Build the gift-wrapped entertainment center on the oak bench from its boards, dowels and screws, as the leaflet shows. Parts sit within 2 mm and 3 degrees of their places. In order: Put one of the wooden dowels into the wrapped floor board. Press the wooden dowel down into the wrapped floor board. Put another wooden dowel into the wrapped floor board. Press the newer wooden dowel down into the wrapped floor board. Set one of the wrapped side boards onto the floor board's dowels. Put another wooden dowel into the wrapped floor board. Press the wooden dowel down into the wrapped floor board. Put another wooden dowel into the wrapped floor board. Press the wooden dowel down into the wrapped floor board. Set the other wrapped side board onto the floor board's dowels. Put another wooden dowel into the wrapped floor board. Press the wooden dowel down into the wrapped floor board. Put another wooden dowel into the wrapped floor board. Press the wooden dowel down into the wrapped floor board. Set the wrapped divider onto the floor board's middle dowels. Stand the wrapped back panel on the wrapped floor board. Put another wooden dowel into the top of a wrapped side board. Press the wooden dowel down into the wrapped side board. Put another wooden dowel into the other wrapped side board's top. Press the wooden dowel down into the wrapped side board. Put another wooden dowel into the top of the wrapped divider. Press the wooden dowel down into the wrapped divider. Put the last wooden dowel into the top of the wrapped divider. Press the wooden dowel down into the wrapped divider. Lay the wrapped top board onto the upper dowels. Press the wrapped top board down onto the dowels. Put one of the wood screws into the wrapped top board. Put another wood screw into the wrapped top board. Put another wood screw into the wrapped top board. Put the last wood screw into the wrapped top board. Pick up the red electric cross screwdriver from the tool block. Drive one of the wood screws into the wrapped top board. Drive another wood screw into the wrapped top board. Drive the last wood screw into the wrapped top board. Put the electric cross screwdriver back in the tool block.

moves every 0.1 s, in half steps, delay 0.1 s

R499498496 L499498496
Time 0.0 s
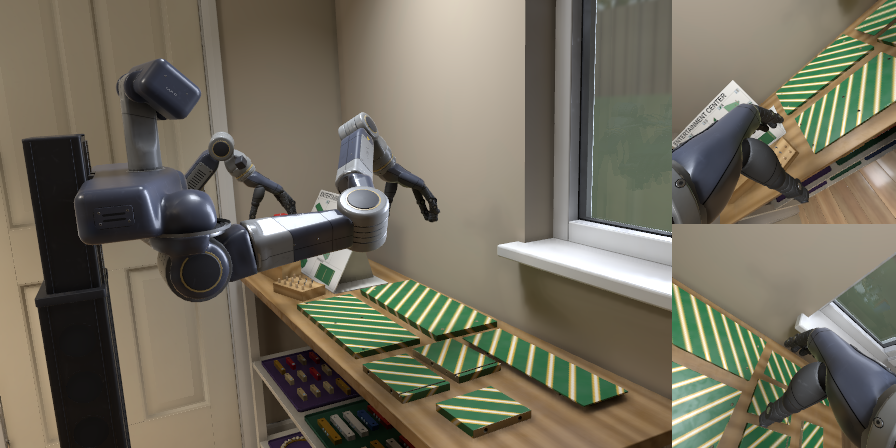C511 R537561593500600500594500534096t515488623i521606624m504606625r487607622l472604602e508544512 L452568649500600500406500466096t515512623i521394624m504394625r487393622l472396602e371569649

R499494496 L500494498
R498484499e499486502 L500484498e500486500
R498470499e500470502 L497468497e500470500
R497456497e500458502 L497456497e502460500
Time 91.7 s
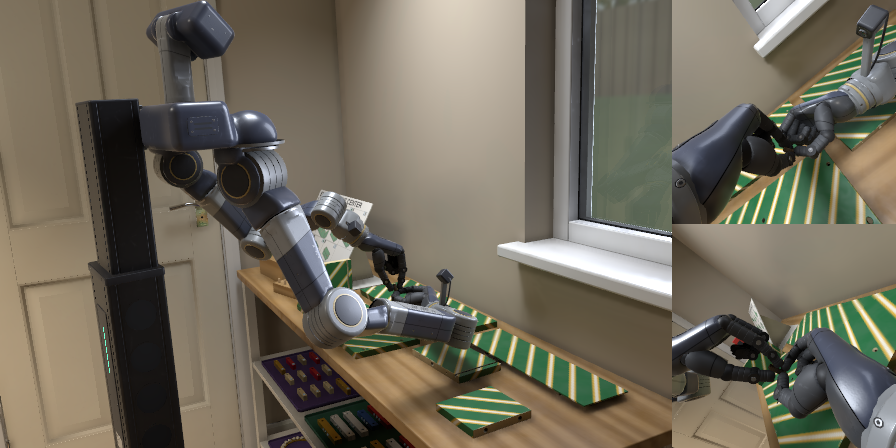C511 R528607594416500555555500584000t517536607i519554608m507545565r490542557l478541552e493587505 L529601593515599496404514476000t515463625i516442626m507456574r490460566l479461560e444579644

Lt500496499i500504499
L496498501t500491497i501507497m500500499r500500499l500500498
Lt501486495i502510496m500500497r500500497
Li502511495l501500497
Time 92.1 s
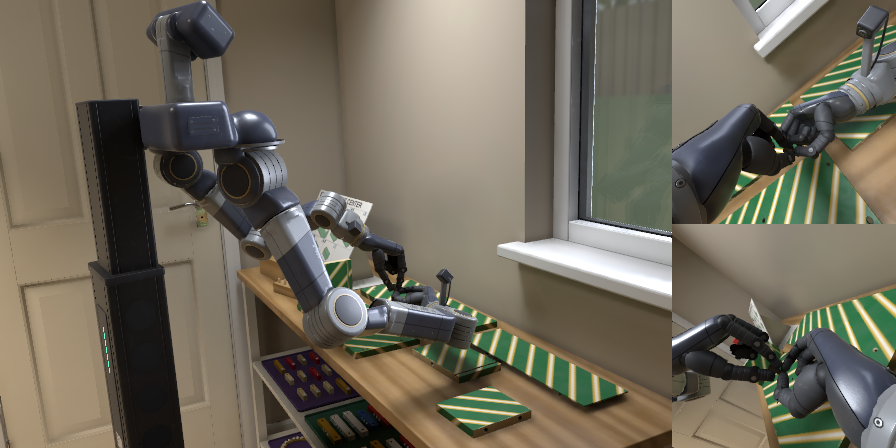C511 R528607594416500555555500584000t518536607i519554608m507545565r490542557l478541552e493587505 L528600593515599496404514476000t515462625i516444626m507456573r490460565l479461559e444579644

Li502513496m500500497r500500497
Lm500500497r500500497l501499497
Lm500500497r500500497
Lm500500497r500500497l500500498
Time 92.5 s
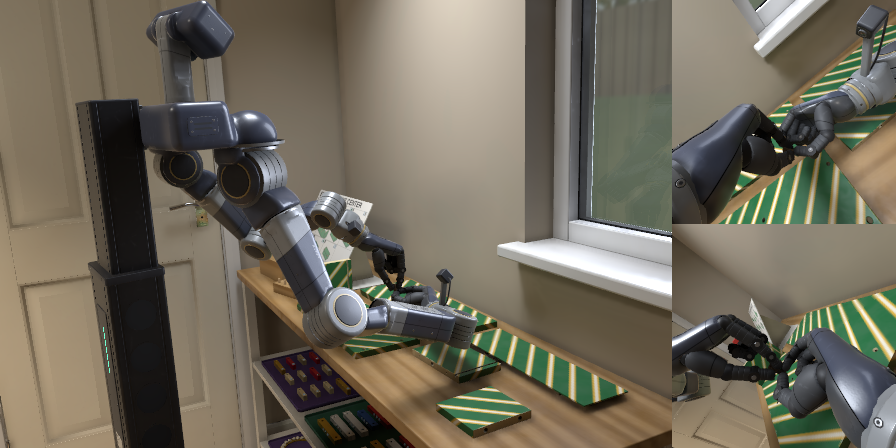C511 R528607594416500555555500584000t518536607i519554608m507545565r490542557l478541552e493587505 L528601593515599496404514476000t515461624i516444626m507456569r490460561l479461555e444579644

Rt500502499i500498498 Lt502488496i502512495m500500497r500500497l500500498
Rt500500499i500499500
Rt500498500i500502500 Lm500500497r500499498l500499498
Rt500497500i500503500
Rt500496500i499504500
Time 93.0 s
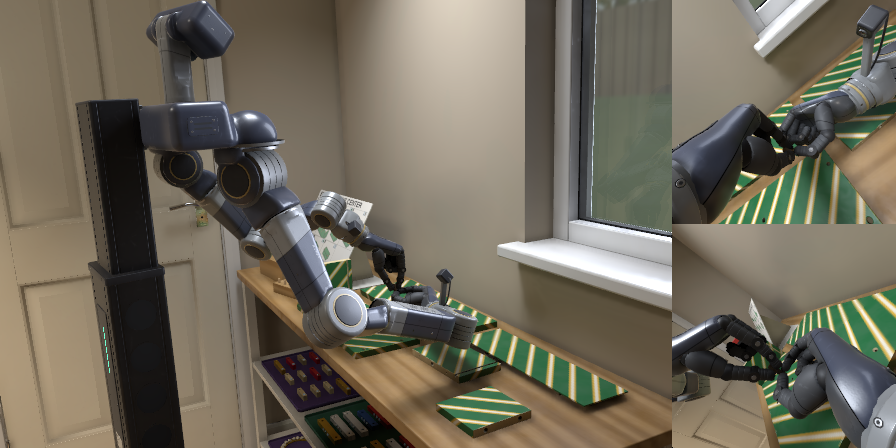C511 R528607594416500555555500584000t518535606i519554608m507545565r490542557l478541552e493587505 L528601593515599496404514476000t515461624i516444626m507456566r490460558l479460553e444579644

Rt500492502i499510500m500499504r500500502l500499502 Lm500499498r499499499l500499499
Rt500495500i499509500m500499506r500500504l500499504
Rm500499507r500499503l500499503
Rm500500505r500499502l501498503 Lr500499499l500499499
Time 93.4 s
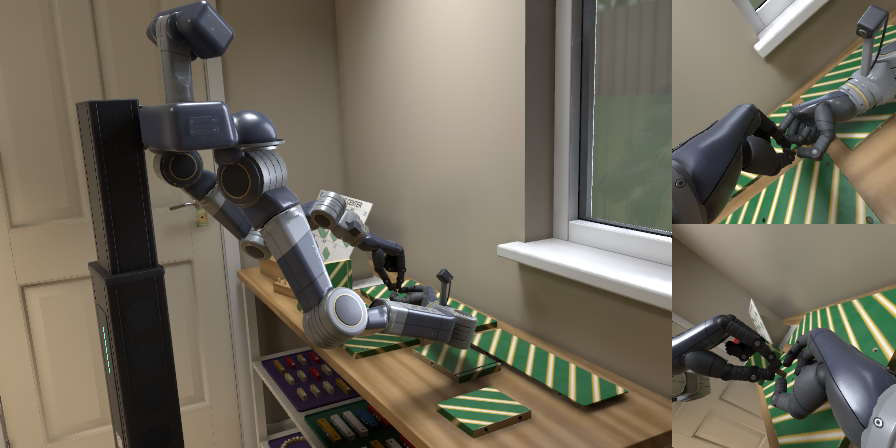C511 R528607594416500555555500584010t518528607i518563608m507544568r490542559l478540554e493587505 L528600593515599496404514476000t515461624i516444626m507455563r490459557l478459551e444579644

Rr500498504l501499503
Rm500500502
Rr500499503
Rr500500502l500500502
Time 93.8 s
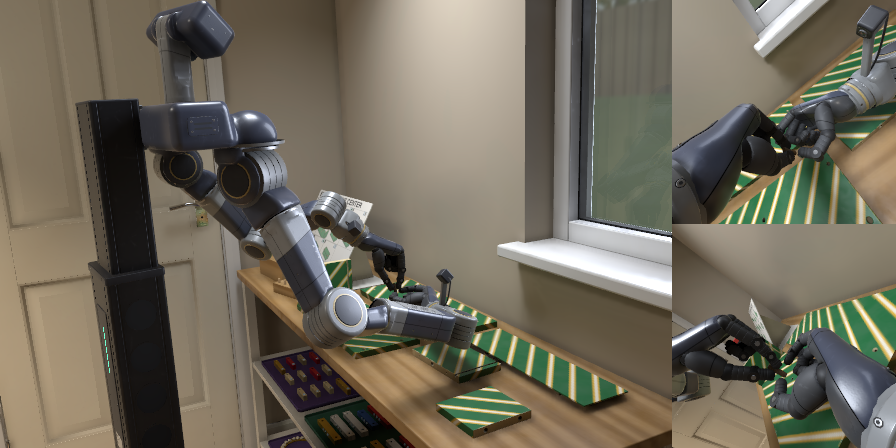C511 R528607594416500555555500584011t518528606i518566608m507544573r490540564l479539558e493587505 L528600593515599496404514476000t515461624i516444626m507455563r490458556l478458551e444579644

hold
R503498497r500500501
R512498491
R524498482
R539498472e540476503
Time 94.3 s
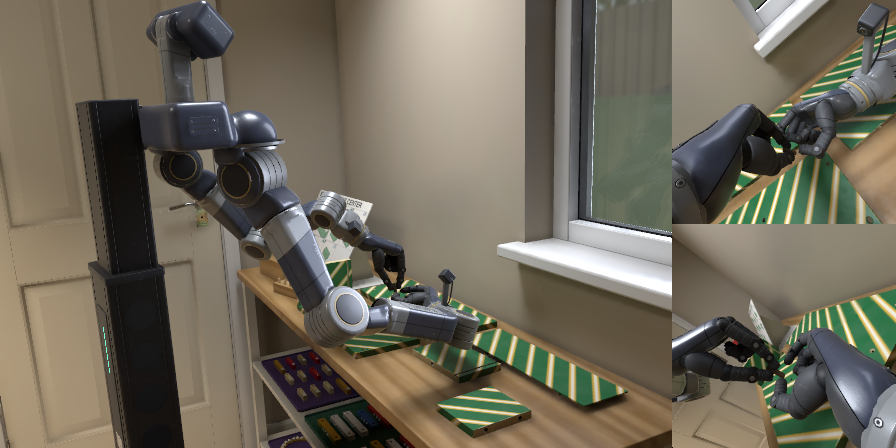C511 R530607593416500555555500584011t518528606i518566608m507543574r490540566l478539559e495587505 L528600593515599496404514476000t515461624i516444626m507455563r490458556l478458551e444579644

R537498475
hold
hold
R496498501
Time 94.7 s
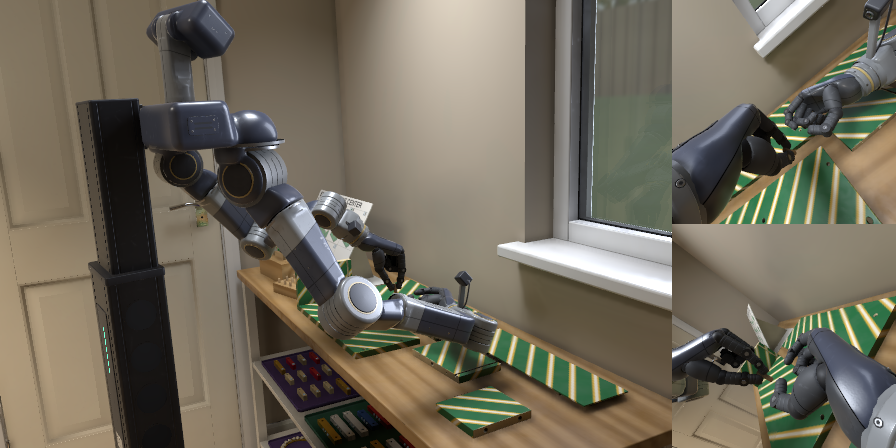C511 R537607588416500555555500584011t518528606i518566608m507543574r490540566l478539560e500583506 L529601593515599496404514476000t515461624i516444626m507455563r490458556l478458551e444579644

hold
hold
R509474477491500488500 L495512495502502501500
R518450455481502474500 L492524492502504501500
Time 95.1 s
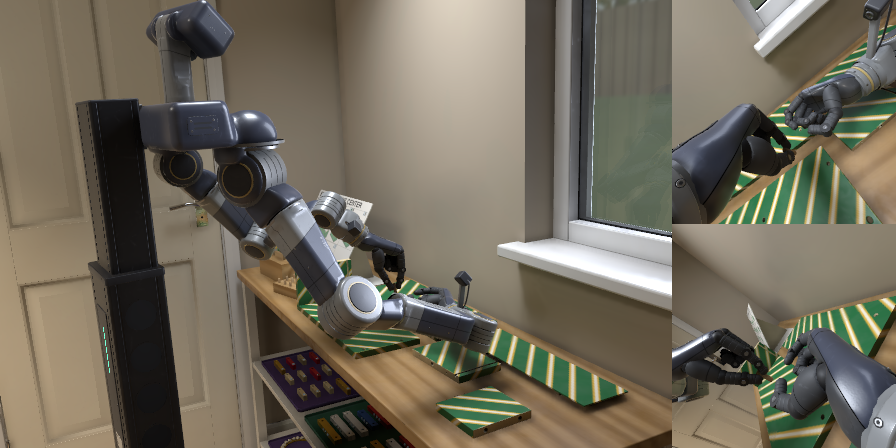C511 R537607588416500555555500584011t518528606i518566608m507543574r490540566l478539560e500583506 L528600593515599496404514476000t515461624i516444626m507455563r490458556l478458551e444579644

R518440453476502469500 L489524490502504501500
R510440463477502471500e501468442 L490520492503504503500
R501442471477502471500e502466446 L492520494503504503500
R498444476479502470500e499464453 L494518493503504503500
